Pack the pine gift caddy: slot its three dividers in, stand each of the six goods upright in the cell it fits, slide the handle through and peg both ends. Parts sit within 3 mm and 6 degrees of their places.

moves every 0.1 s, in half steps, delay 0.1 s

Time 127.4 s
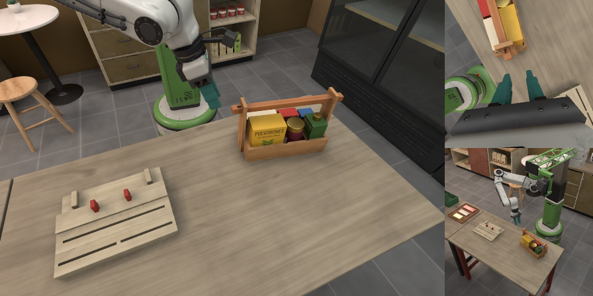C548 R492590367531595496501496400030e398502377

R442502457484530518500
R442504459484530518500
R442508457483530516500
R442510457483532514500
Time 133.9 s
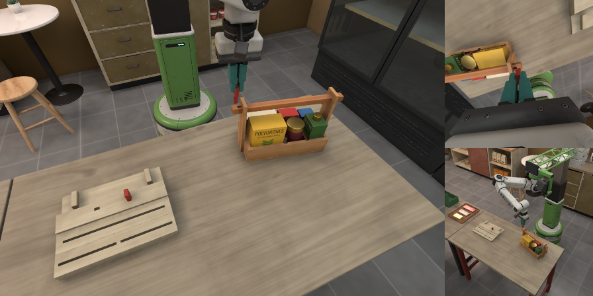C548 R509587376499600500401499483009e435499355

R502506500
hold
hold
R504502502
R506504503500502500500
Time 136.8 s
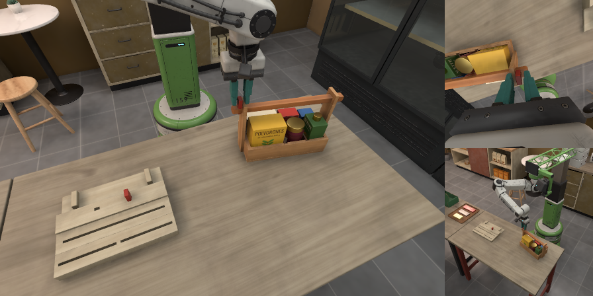C548 R511595376500600501401500484023e438505352

R485458489
R468462479498498498500
R444480461494496497500
R424502445489494495500
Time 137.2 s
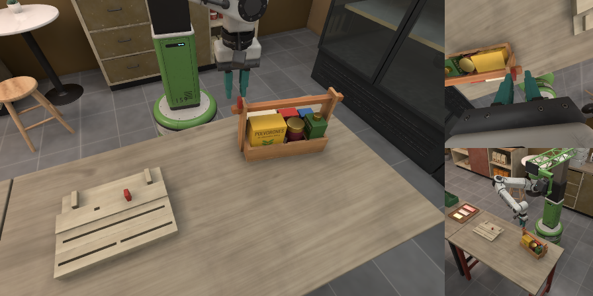C548 R505588371501600499402501482029e428500357

R415518436481494494500
R415528434473494495500
R415532434474492499500
R413534436478492502500
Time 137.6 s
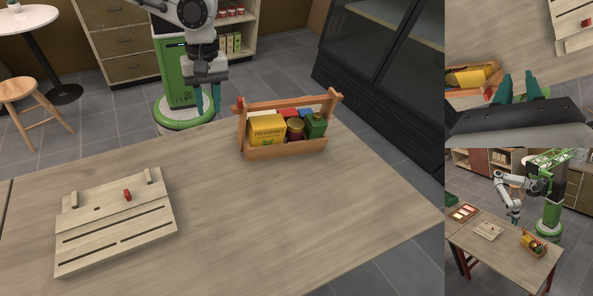C548 R487593358505598483403501477029e410499368

R412534438486494505500e446498543
R412534440495494507500
R412532440499494508500
R414534442503492508500
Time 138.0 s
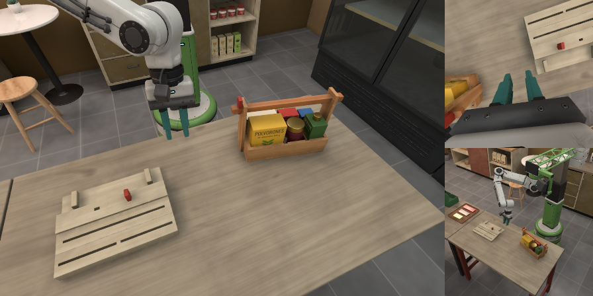C548 R468601345501598478404495473029e399500376

R414536446513492507500
R415538448522494504500
R417544450526492501500
R423550453524492500500
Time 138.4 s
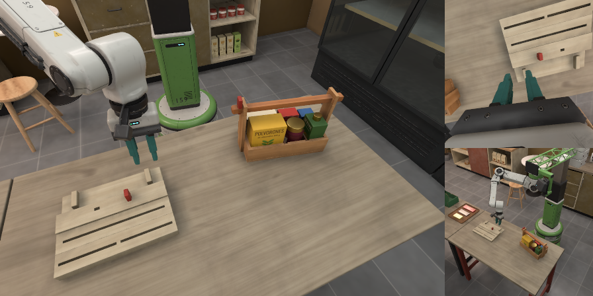C548 R450609334499600492406496467029e394507380

R434560458516494498500
R446564465508496499500
R466556479504496500500
R487538491
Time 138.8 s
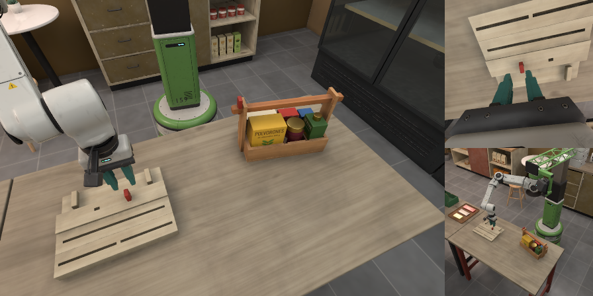C548 R438622326500600501407500463029e393519380

R498520498
hold
hold
hold
hold
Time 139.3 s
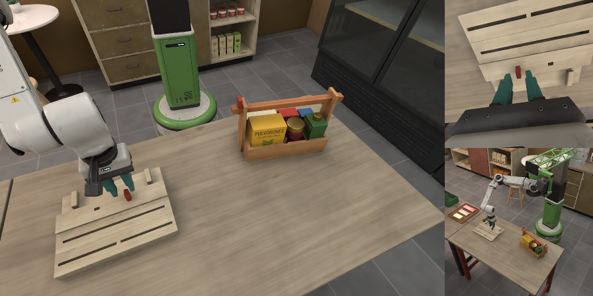C548 R438624326500600500407500463029e393521379

R502510500
R502520500498502500471
R502526502
R500524502
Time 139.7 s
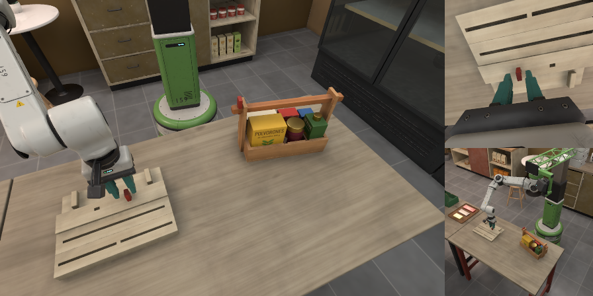C548 R438628326500600499407500464029e394523379

R500516500
hold
hold
hold
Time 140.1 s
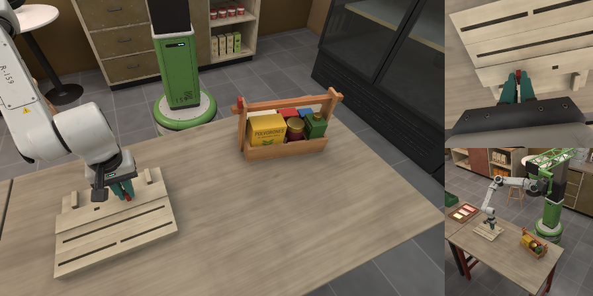C548 R438630326500600499407500464010e394524378

hold
R500484500
R500468500
R500454502
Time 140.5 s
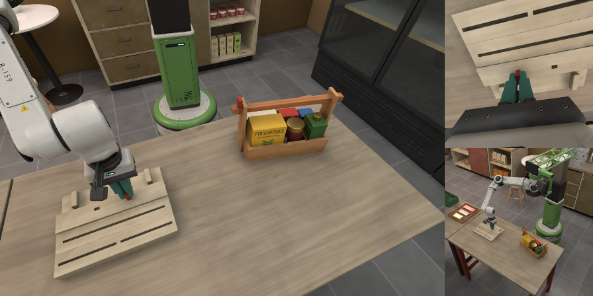C548 R438627326500600499407500464009e394522379

R507448505
R529442513
R554440523
R578446533496502500500
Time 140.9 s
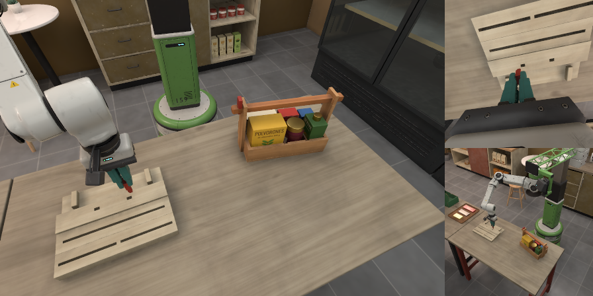C548 R444615329500600499407500464009e394513379

R592456537490504501500
R598466539484504500500
R602470538478504496500
R604472538473504493500
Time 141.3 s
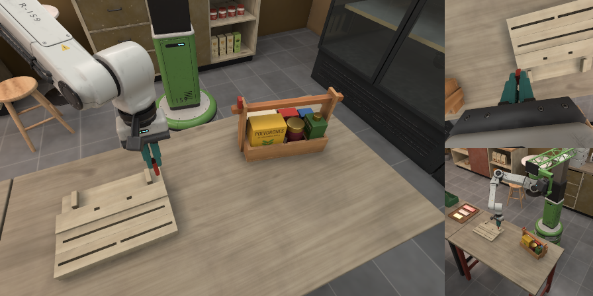C548 R464607336500599487406496467009e401504373

R604472536471504491500
R606472538475504488500
R606470540481504486500
R606472540489504485500
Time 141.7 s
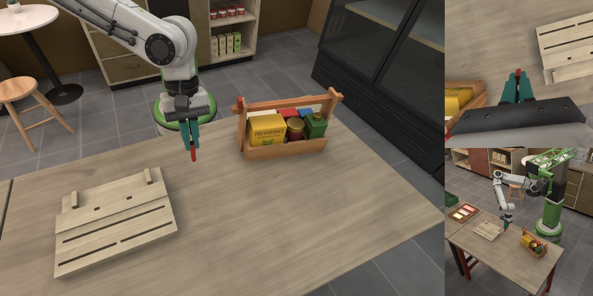C548 R487601344508595470405498470009e412502365

R605472542494504484500
R605474544501502486500
R605474546503502488500
R605474546505502487500
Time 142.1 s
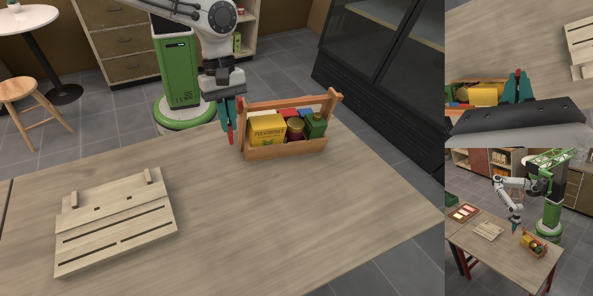C548 R509596353517593468404507472009e425507357

R605474546507502487500e587512467
R603474546511502491500
R603474548514502495500
R601474548518502500500
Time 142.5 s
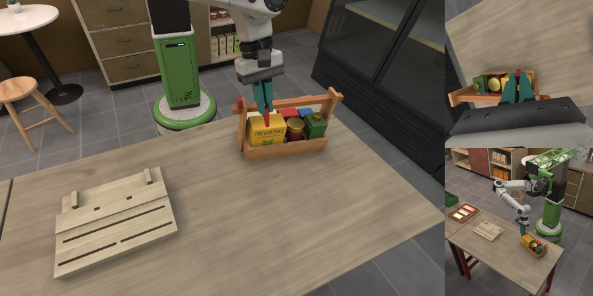C548 R531590363522594474405515474009e445510350

R599474549521504508500
R597474549523504514500
R597476551524504518500
R597476551520504520500
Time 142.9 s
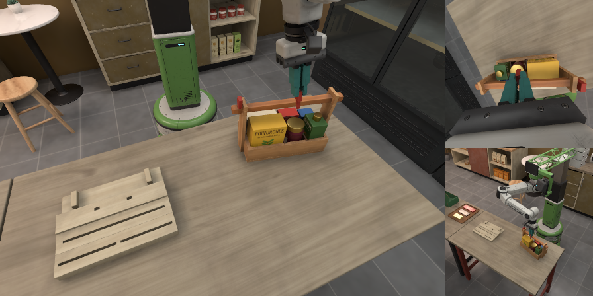C548 R552585373513599490403511479009e470511348

R597476551516504521500
R597480549511504515500
R595488545507504509500
R582506538
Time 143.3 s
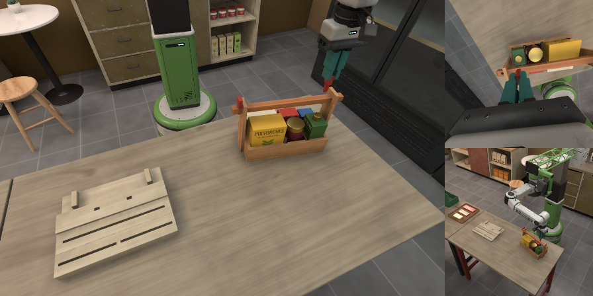C548 R573581383501600499401501483009e496512354

R563522530
R534532517500500500500
R513530507
R502520502
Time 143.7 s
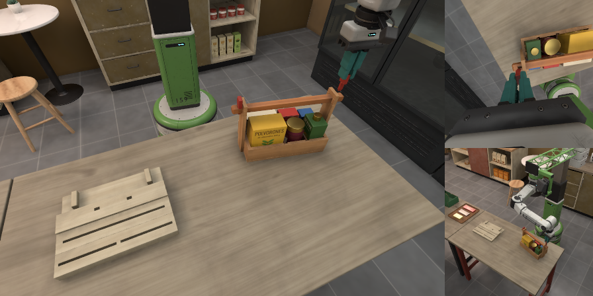C548 R582586388500600500401500483009e506516358

hold
hold
hold
R496502500
R494506501500502500500
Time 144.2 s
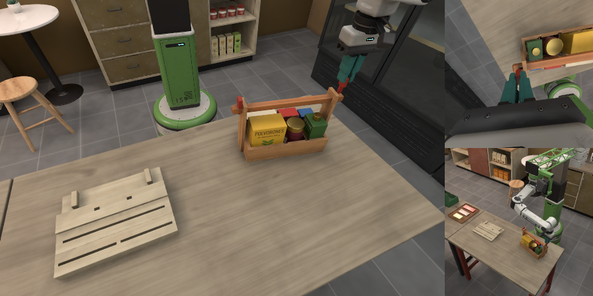C548 R582588388500600500401500483009e506517358

R494508501
R496510498
R498510500
R498512500
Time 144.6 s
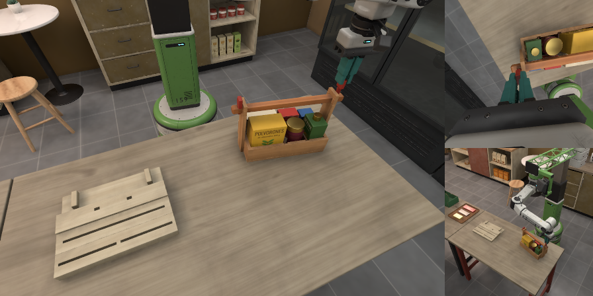C548 R581590388500600500401500484009e505518357

R500514500
R500516500
R500516502
R500518502
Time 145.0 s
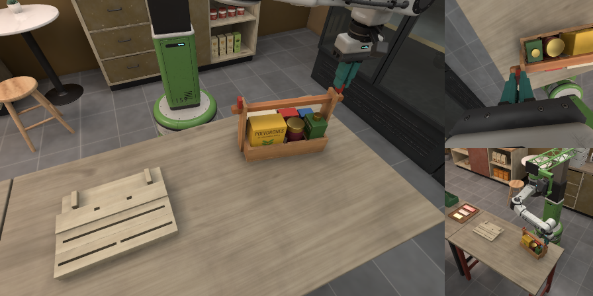C548 R581593388500600500401500484009e505520357

R500516500
R500512500
hold
hold
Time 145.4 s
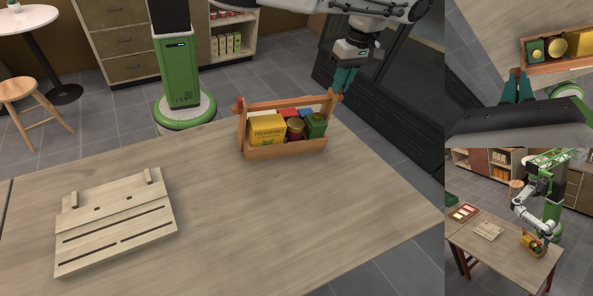C548 R581596388500600499401500484009e506521357

R498502500500500500514
hold
hold
R500500500
hold
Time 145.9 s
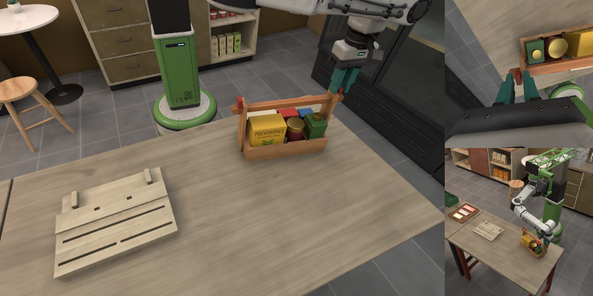C548 R581596388500600499401500484023e506521357

hold
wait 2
R500484500
R500464498500500498540
R499438486493500491540
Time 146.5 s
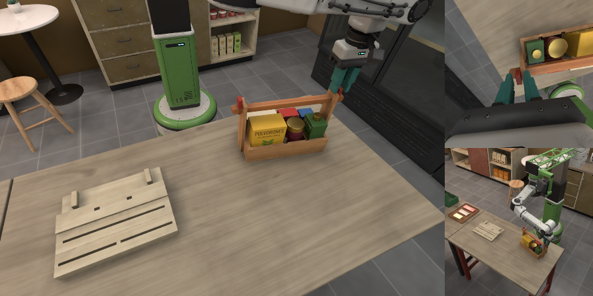C548 R581594388500600500401500484023e505519357

R495426470486500481540
R490438441481500474540
R484460415479500472540
R481476403479500470540
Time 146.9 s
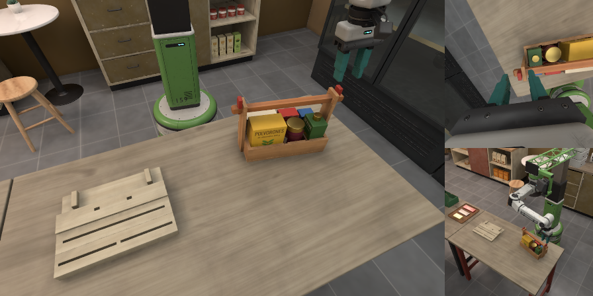C548 R579581378515598489402513483049e493509353

R481484409481500472540
R485490429486500481532
R489492453493500491500
R496496478
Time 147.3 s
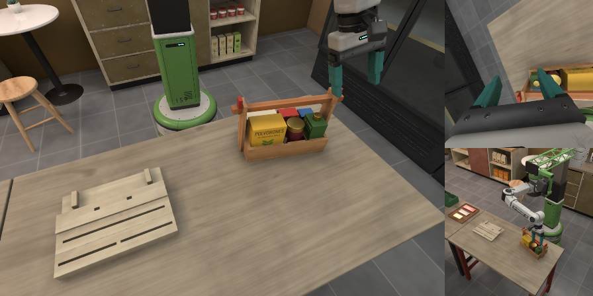C548 R576578362531593478406527481085e480508350

R497498492
hold
hold
hold
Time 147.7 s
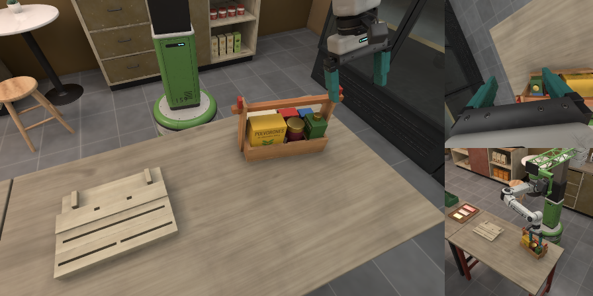C548 R575577360531592477406527481094e479508350

hold
hold
R500500502
hold
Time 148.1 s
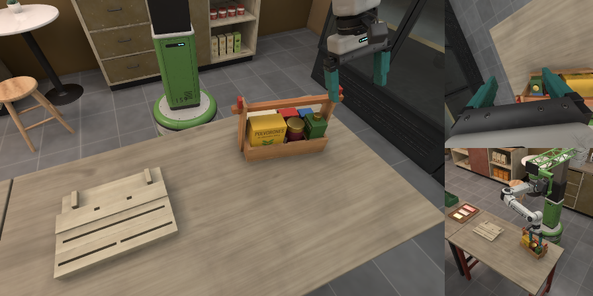C548 R575577360531592477406527481094e479508350

hold
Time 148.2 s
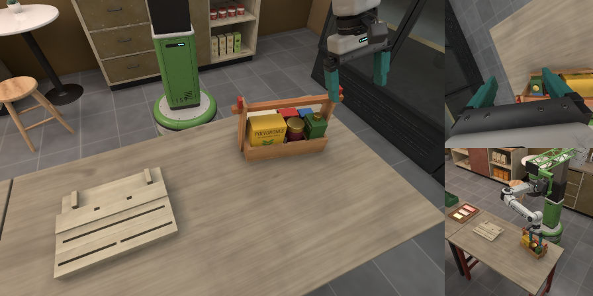C548 R575578360531592477406527481094e479508350

hold
hold
hold
hold
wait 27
done
